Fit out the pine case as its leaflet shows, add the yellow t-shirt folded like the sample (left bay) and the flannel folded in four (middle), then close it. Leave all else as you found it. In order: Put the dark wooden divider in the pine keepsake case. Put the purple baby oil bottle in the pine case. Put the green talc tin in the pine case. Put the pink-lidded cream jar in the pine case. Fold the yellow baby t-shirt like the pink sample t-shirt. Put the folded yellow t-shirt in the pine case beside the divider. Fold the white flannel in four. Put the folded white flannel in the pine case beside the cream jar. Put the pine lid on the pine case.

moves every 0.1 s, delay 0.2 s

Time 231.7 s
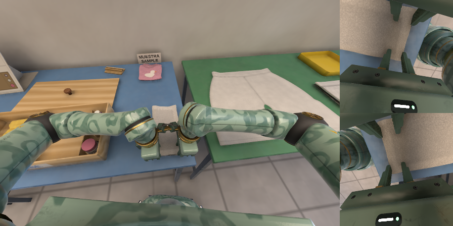C554 R509618293486599499490500599027e588571288 L487618290514599502510500400028e408577294 E504554

hold
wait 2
R500503500500500500496 L500502500499499500495
hold
R500502501499500500495 L500502501500500500492
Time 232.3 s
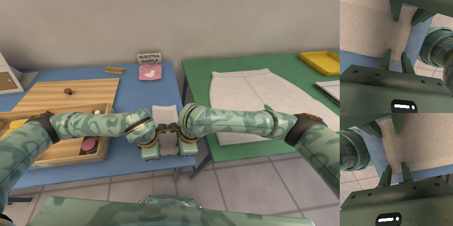C554 R509618293486599499490499599027e588572288 L487619290514599502510500400028e408577293 E504554

L499502501
R500503502500500500494 L499502502500500500494
R500503503 L500502502
R500502503500500500493 L500502502500500501493
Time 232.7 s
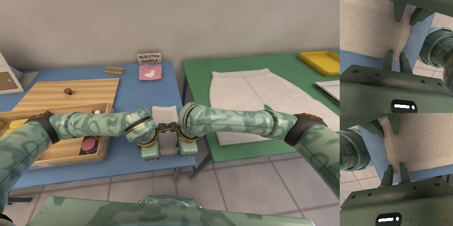C554 R509618294486599499490500599014e588572288 L486619290514599502510500401014e408577293 E504554

R500503504500500500493 L499502504500500501493
R500503503 L499503504499500500500
hold
R500503502
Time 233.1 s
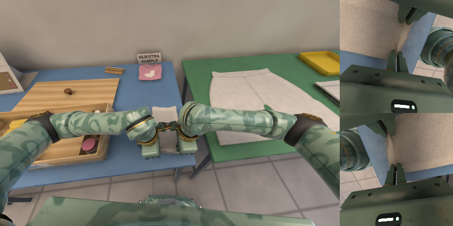C554 R509618295485599499490500599005e588572288 L486619291514599502510500400006e408577294 E504554

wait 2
R500501502 L499501501
R500499502 L499499502
R501496502499500499500 L499496502
R501493501 L499493501
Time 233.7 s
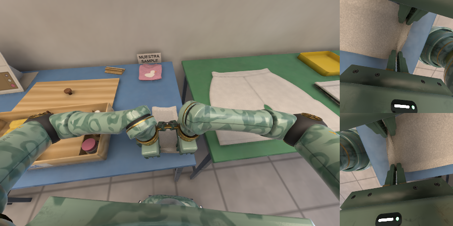C554 R508618295486599499490500599005e587571289 L486619292514599501510500400006e408577294 E504554

R500491501499500500495 L500490501499500500500
R500489502499500500500 L500489501498500500500
R500489503498500499500 L499489503498500500500
R500490503497500499500 L499489503497500500500
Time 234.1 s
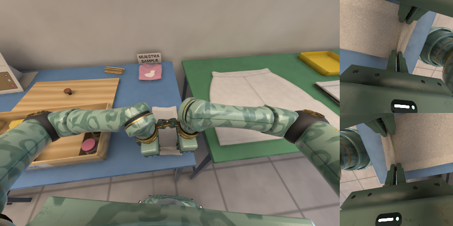C554 R509616295486599497490501599004e587569289 L486616292514599500510499400005e408575294 E504554

R500491503497500500500 L499491503497500500500
R500492503498500500500 L500492503498500500500
R500494503498500500500 L500494502498500500500
R500496501 L500496501
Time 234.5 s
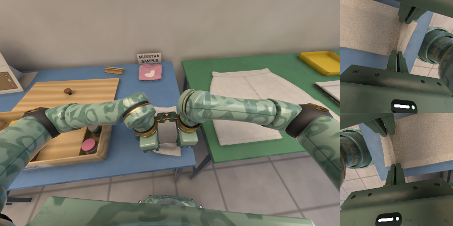C554 R508611297486599494490505599003e587565292 L486612294514599496510495401005e408573296 E504554

R500498500 L500498501
R500499500500500499500
hold
hold
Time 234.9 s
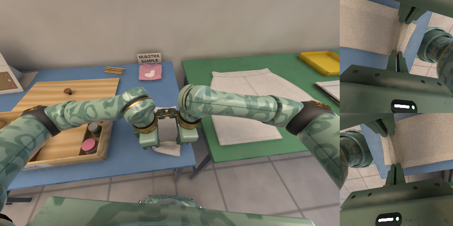C554 R508609298486599492490507599003e587564292 L486610294515599495510493401005e408572296 E504554

R501504497501500500500e501508496 L500504497501500500500
R501509494502500501500e502512494 L500509494502500500500
R501513493503500501500e503512494 L500513493503500500500
R501515494504500500500e502512493 L500515494504500501500
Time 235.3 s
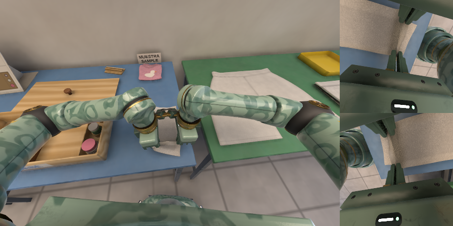C554 R508610297487599493490506599003e586565292 L486611294515599495510494401005e408573296 E504554

R500513496504500500500 L500513496504500501500
R500510497 L500510497
R500506498501500500500 L500506499501500500500
R500504499501500500510 L500503500
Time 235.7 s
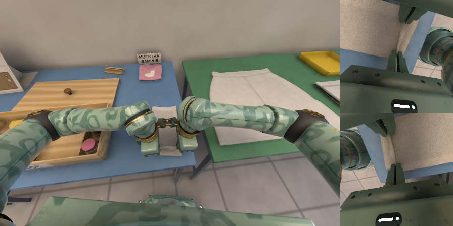C554 R509616295486599498490501600003e587570289 L486617292514599500510499400005e408575294 E504554

R501501498
R501500497500500500508
R501500496
R500500496500500500507
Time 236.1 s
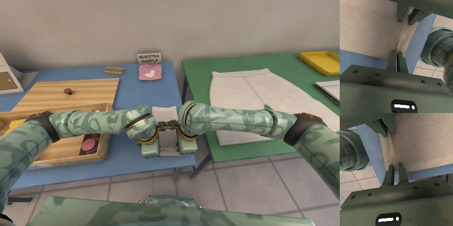C554 R509618295486599499490500599013e587571288 L486618292514599501510500400006e408576294 E504554

R500499497
R500498497500500500505
R501494496503500500500
R501490496507500501503
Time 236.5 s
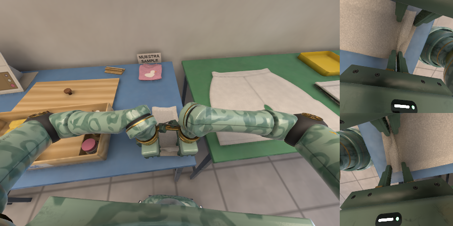C554 R509618293486599499490500600028e588571288 L486618292514599501510500400006e408576294 E504554

R500491496507500501500
R500494495505500500500
R500496497
R500498499501500500500
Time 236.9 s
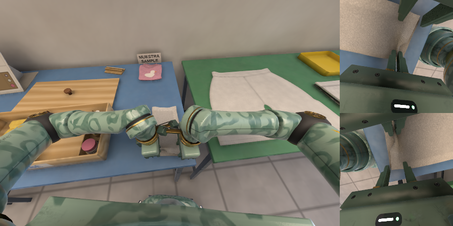C554 R509615292485599507490492599036e588570289 L486618292514599501510500400006e408576294 E504554

hold
hold
hold
R500501500
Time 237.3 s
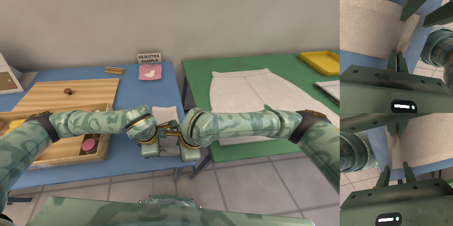C554 R509614291485598509490489599036e588569289 L486618292514599501510500400006e408576294 E504554

R500503500500500499500 L500501500500500499500
R500504499500500498500 L500501500500500498500
R499505499500500497500 L500500500500500498500
R499507499499500496500 L500500500501500498500
R499507499499501496500 L500501499501500497500
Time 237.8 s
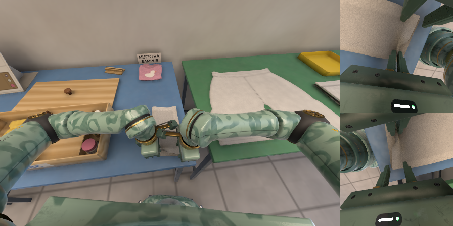C554 R509615291487599509490490599036e588569289 L486618292515599501510500400006e407577293 E504554

R499507498500501497500 L500501499500500497500
R499506498500500497500 L500500500500500498500
R500504499 L500500500500500498500
R500503499500500498500
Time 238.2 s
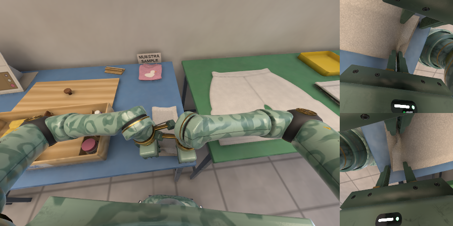C554 R509618290492599508490491599036e584570290 L486618292519598502510500401006e405578291 E504554

hold
R500502499
hold
hold
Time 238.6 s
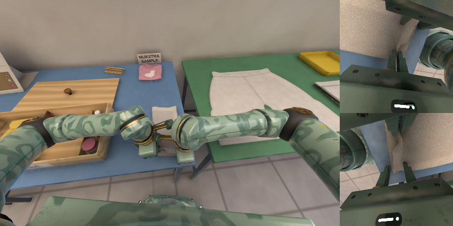C554 R508619290495599509490491599036e583569291 L486618292521598502510500401006e404578290 E504554

R500502499501500500500
R500502499502500501495
R500502500502500501500
R500502501501500500493
R499502501501500500500
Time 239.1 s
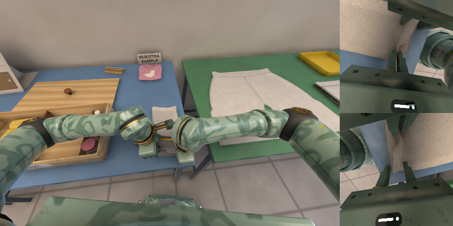C554 R508619290494599511490488599033e583570291 L486618292521598502510500401006e404578290 E504554

R499502502502500500496
R500502502502500500500
R500502502502500500495
R500503502502500500500
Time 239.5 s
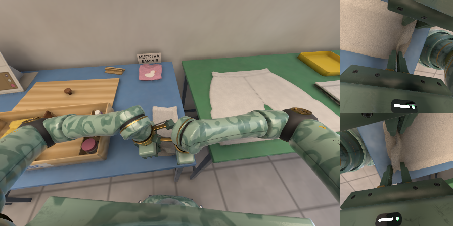C554 R508619291494599514490485598022e582570291 L486618292521598502510500401006e404578291 E504554

R500503502502500501496
R500502502
R500503502501500500493
R500503503501500500493
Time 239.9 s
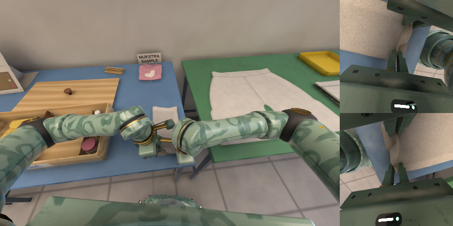C554 R508619292494598518490482598014e583570291 L486618292521598502510500401006e404578291 E504554

R500503502
R500503502 L500501500
Re499505498
hold
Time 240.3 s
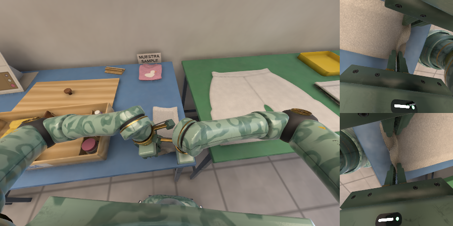C554 R508619293493598519490480598007e583570291 L486618292521598502510500401006e404578291 E504554

hold
hold
R500501501499500499500 L500499500
R500499501498500499500 L500497500
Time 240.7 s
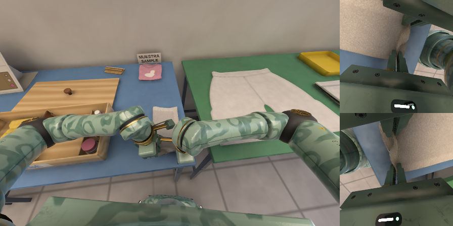C554 R508619293493598519490480598007e583571291 L486618292521598502510500401006e404578291 E504554

R500496501497500500500 L500495500499500500500
R500492500496500500500 L500492501
R500489501496500500490 L500490502499500500500
R500488502496500500500 L500490502498500500500
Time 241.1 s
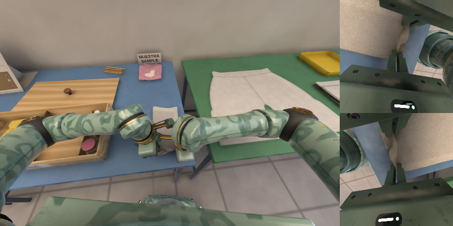C554 R508617293494599516490484598006e583569291 L486617292521598501510499401005e404578291 E504554

R500488503495500500500 L500490503497500500500
R500488504494500500500 L500490503497500500500
R500490504494500500500 L499491503498500501500
R499491504495500501500 L499492503498500501500
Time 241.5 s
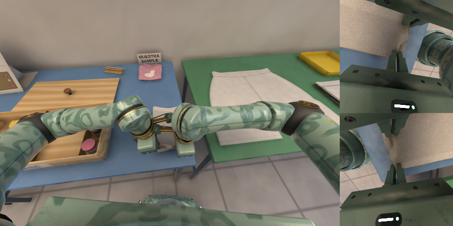C554 R508612294494599509490491599006e583565293 L486612293521598498510496401005e405575293 E504554

R500493503496499501500 L500494502
R500495502 L500496501499500500500
R500497500499500500500
L500499500
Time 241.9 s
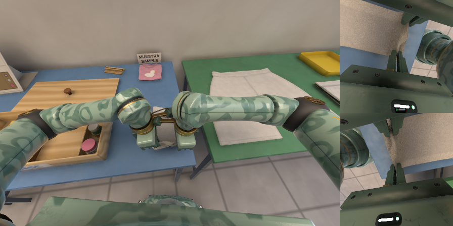C554 R508609296492600502490498599005e583562294 L486609294520598495510493401005e405573294 E504554

R500500500
hold
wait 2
R500497501498500500500 L500498501499500500500
R499495503497500500500 L500495503498500500500
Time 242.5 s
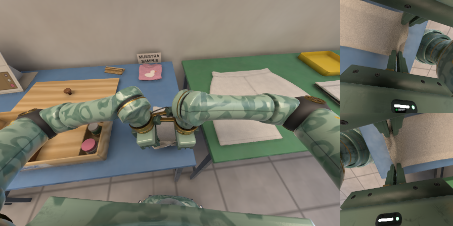C554 R508608296492600501490498599005e583562294 L486609294520598495510493401005e406573294 E504554

R499492506495500500500 L499492506497500500500
R499490508494500500500 L499489508495500500500
R499487510493500500500 L499487510494500501500
R499486512492500500500 L499487511494501501500
